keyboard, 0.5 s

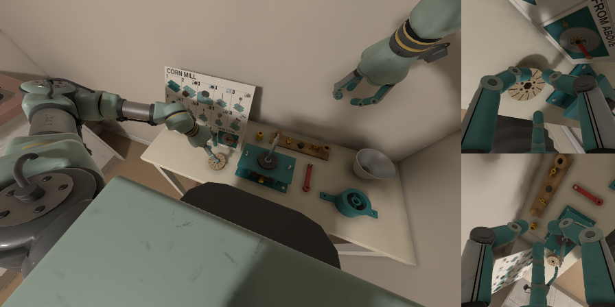R 322 269 358, 7 94 33, -42 33 -84, 30, tips 0 -23 147, 19 12 146, -20 12 146. L -80 565 385, 38 91 14, 56 -35 75, 55, tips 0 14 147, 16 -9 148, -64 -37 145. Base. Camera 640, 0 85 53, 100 0 0

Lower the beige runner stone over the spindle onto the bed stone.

R> x1 L> z9 middle -10 -6 -3
